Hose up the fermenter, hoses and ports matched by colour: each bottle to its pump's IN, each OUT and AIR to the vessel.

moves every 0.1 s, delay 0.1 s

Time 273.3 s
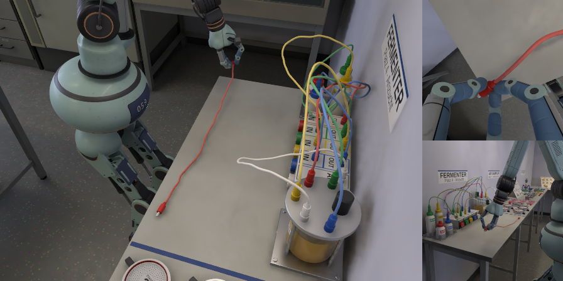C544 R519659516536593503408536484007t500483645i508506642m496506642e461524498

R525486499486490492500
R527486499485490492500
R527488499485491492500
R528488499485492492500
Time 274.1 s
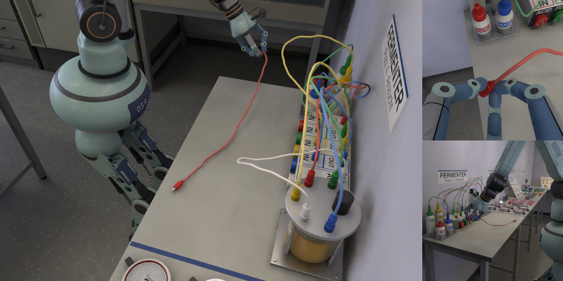C544 R543648514558578476426537444007t500483645i508506642m496506643e464527504

R531492498483495494500t500527484i475484479m524482476
R531492498483495494500t500528482i473483477m526481474
R531493497482496495500t500525485i476485481m523483478
R532493496481498495500t500528483i474484477m526481474
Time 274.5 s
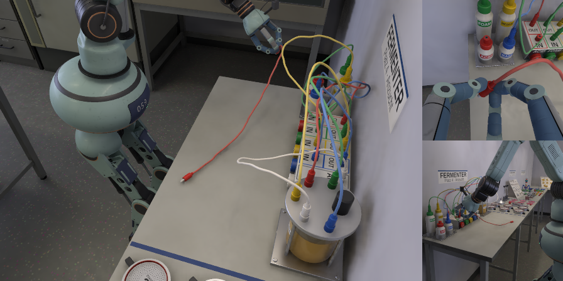C544 R557644512566565462433527430006t500484645i507506642m497506643e471533509

R533495496481499495500
R534496495481500495500
R534498493481501496500
R533501491482502496500
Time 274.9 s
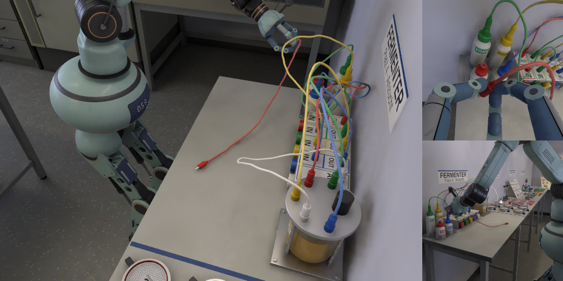C544 R572642510569548447435510425006t500484645i507506642m497506643e480542515

R532506488482503496500
R531510487483504496500
R527514485486505497500
R521517484490504498500
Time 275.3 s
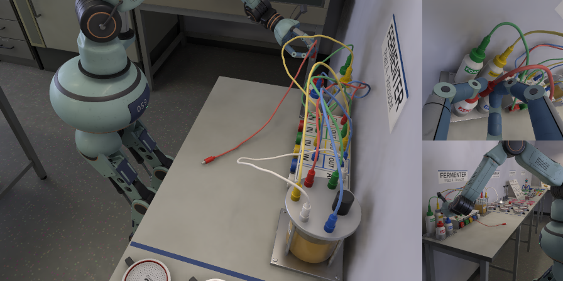C544 R585644504568529433431494428006t500484645i507506642m497506643e492558519

R515517486494502499500
R509512491
R504507495t500523487i478486483m521483481
Rt500519489i482488487m517485485
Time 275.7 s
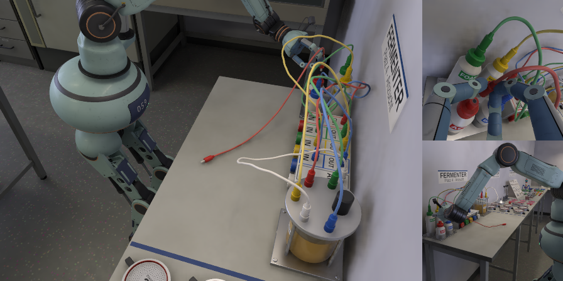C544 R591650499566523428428490431006t500484645i507506642m497506643e498570519

R500500500
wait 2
R500501500500500501500
R501502500501500503500
R501502499502499504500
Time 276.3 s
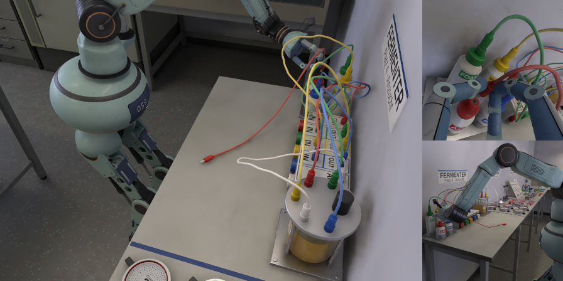C544 R591650499566524429429489431006t500483645i507506642m496506643e498570519

R500503499502499504500
R499507500501500504500
R500510500
R500511500
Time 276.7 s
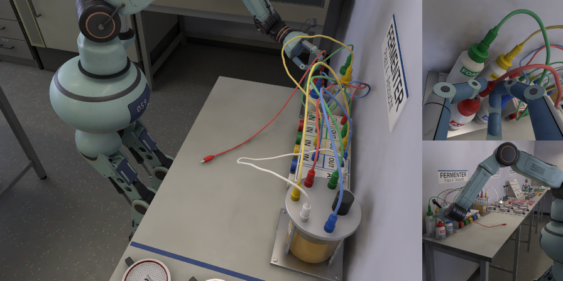C544 R591652498565529430430487430006t500483645i507506642m496506643e498569518

R500510500501500499500
R500507500
Rt500523487i478486483m521484481
Rt500525485i475484480m523482478
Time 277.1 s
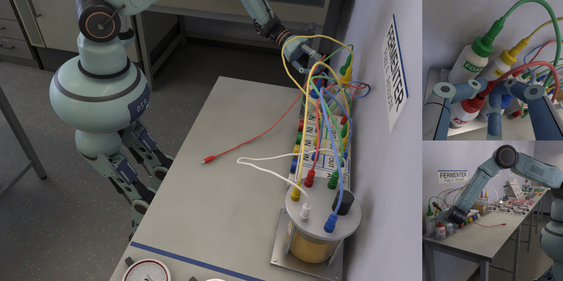C544 R591655498565529430430488430006t500483645i508506643m497506643e499572518

Rt500528483i473483476m526481474
hold
R500503500t500530480i471482472m528479470
R500506499501499500500t500531479i469481470m529478468
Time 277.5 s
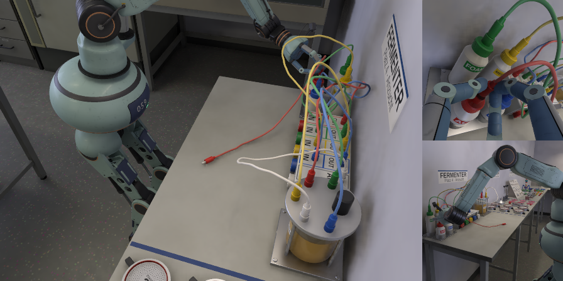C544 R591655498565529430430488430006t500484645i508506643m497506643e499572518

R500509499502499500500t500532478m529478467
R499512499502500500500
R499514499
R499513499
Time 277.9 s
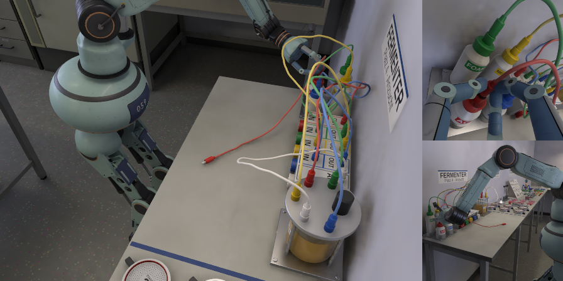C544 R591657498566530431430490429006t500484645i508506642m498506642e500572518

R499510499501500501500
hold
hold
R499506499
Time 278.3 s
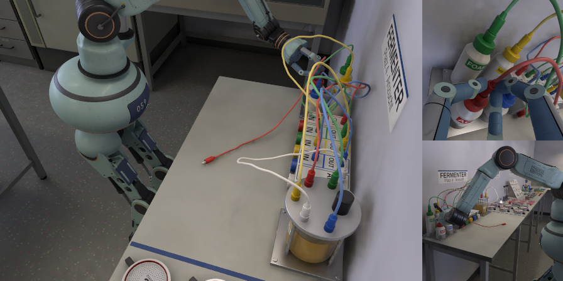C544 R591657498566529431430492429006t500484645i509506643m499506642e500573518

R499502499
R500500499
R500498499
R499498499
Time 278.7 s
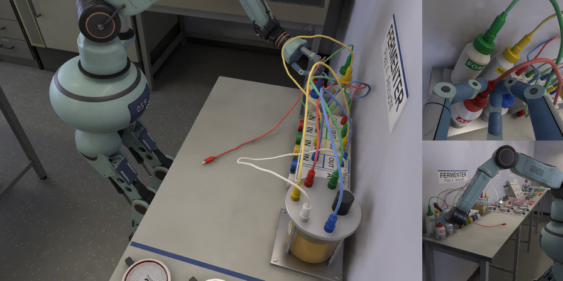C544 R591657498566530431430491429006t500484645i508506642m498506642e499572518

Rt500530480i470482472m527479470
hold
Rt500532478i469481470m529478467
R500500500
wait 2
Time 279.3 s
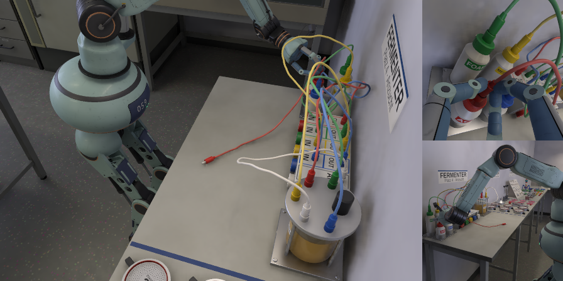C544 R591657498566531431430491429005t500484645i508505642m498506643e499572518

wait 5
Rm529479467
Rt500528482i473483475m526481473
Rt500514492i488492491m509491490
Rt500498500i506503502m489503502
Rt500493502i513506504m483506504
Rt500492502
Rt500493501i511505503m488504503
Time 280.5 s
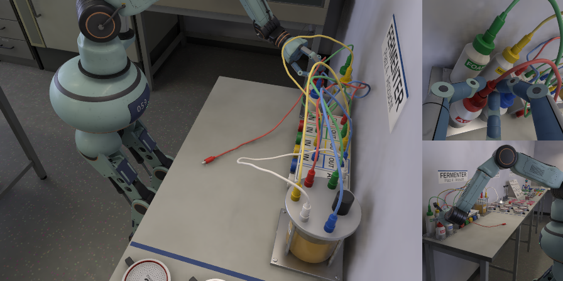C544 R591657498566531431430491429019t500480646i514509645m487509645e499572518

Rt500498500i504502501m495501501
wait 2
Rt500501500
R497497503
R491493508
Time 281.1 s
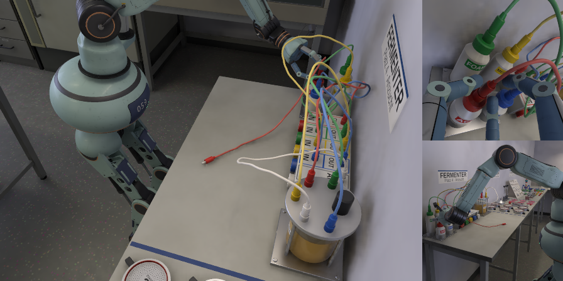C544 R591657498566531431430491429032t500476647i521512646m480511647e499572518

R486489514500499501500
R482486518500497502500
R480487515500493505500
R480489510500488508500
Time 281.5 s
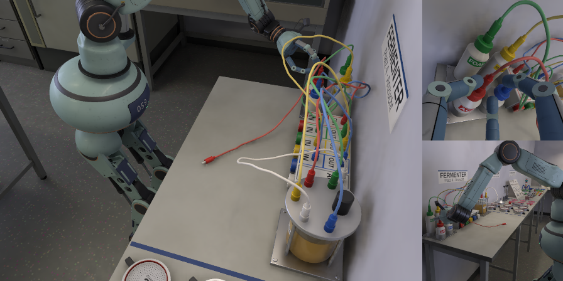C544 R586653503567532432432490428031t500476647i521512646m480511647e496566520

R479492502500486510500
R477494495500486512500
R475495490500486513500
R473496485501486513500
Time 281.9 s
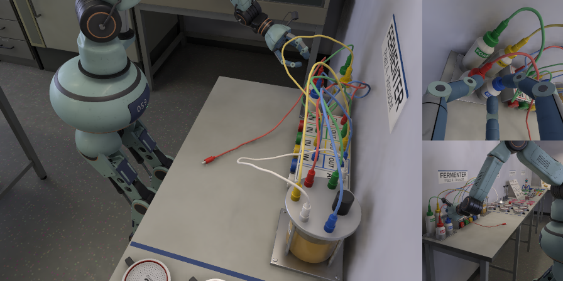C544 R576649506574541446449481416031t500476647i521512646m480511647e488552516

R471497480502487513500
R470498475502487514500
R469499470502488515500
R467499465503489515500
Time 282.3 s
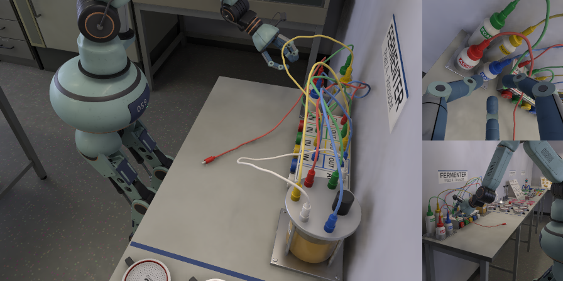C544 R564648498574556462472475407031t500476647i521512646m480511647e479538505

R465500461503489515500
R465501459503490515500
R466501458502492515500
R467501457502493514500
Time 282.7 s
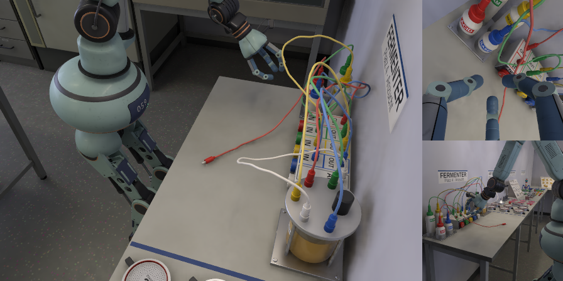C544 R549649482565572477493475404031t500476647i521512646m480511647e467528491

R468503457501493514500
R467504456501493515500
R468504457501493515500
R468505456501493515500
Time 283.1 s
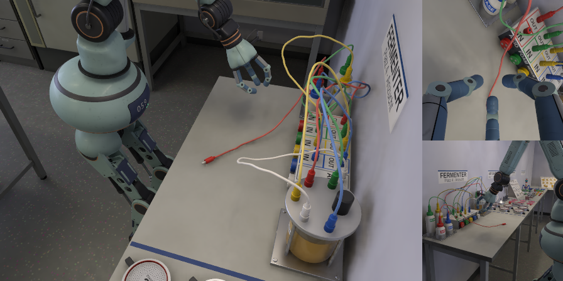C544 R534650464550585485510477403031t500476647i521512646m480511647e458523482

R468508456501493516500
R469510456501493517500
R471511458500492518500
R474510463500492517500
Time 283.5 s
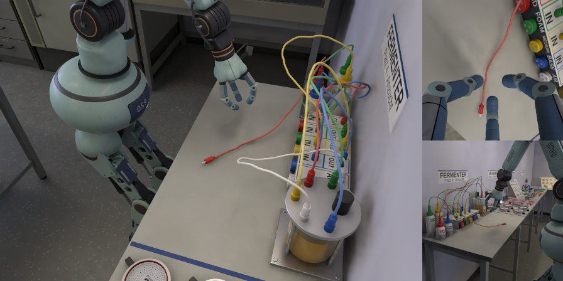C544 R520652446531595491526482405031t500476647i521512646m480511647e455523474

R477511468500492517500
R479512471501492517500
R482514475501491517500
R485516478501491517500
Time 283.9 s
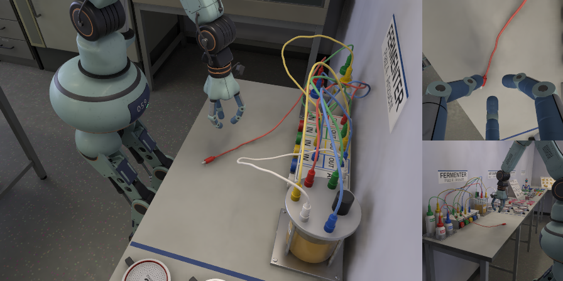C544 R508657431507600494541492409031t500476647i521512646m480511647e460527466

R487518482501491516500
R490519486502491515500
R493519491502491514500
R496520495502492512500
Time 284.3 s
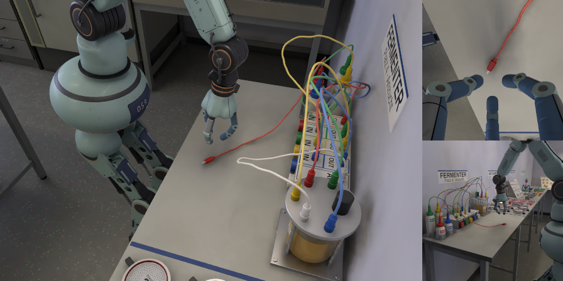C544 R502664423484599496553506416031t500476647i521512646m480511647e468536458

R499519498501494508500
R500517500
R500511500
R500505500
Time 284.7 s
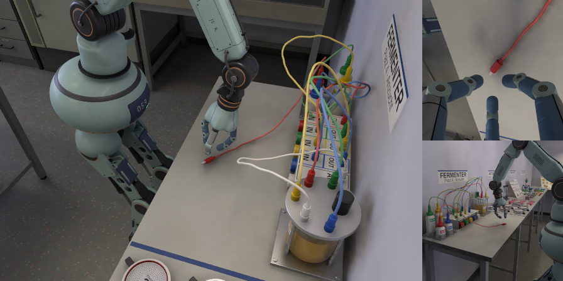C544 R500672422472596496559514421031t500476647i521512646m480511647e475544455

hold
hold
R500501500
R500505500
R500511501
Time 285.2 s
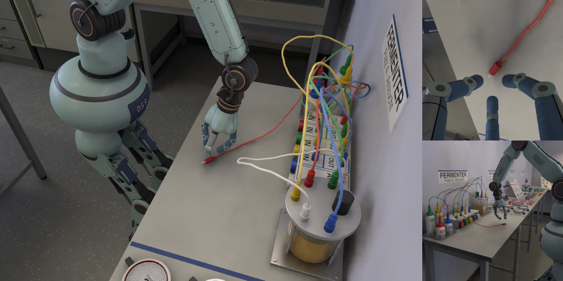C544 R500674422472596496559514421031t500476647i521512646m480511647e476545454

R500516501500499500500
R500519501
R500516500500499500500
R500511500
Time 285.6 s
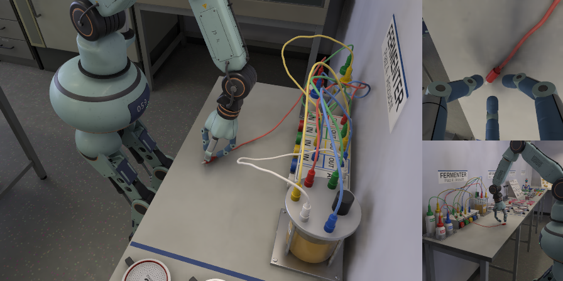C544 R500680422472596496560514421031t500476647i521512646m480511647e479548453

R500506500
hold
hold
hold
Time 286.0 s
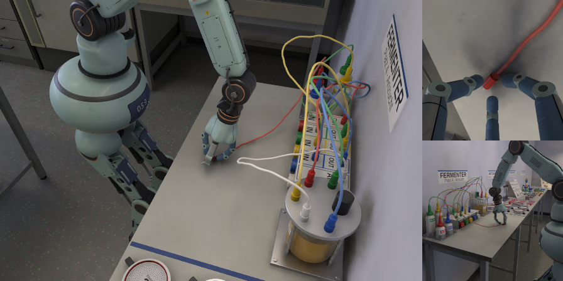C544 R500683422472596496560514422031t500476647i521512646m480511647e480551452

R500507500t500505500i496498500m505498500
R500514500
R500515500t500505500i496498500m505498500
R499514500t500505500i499500502m505497500
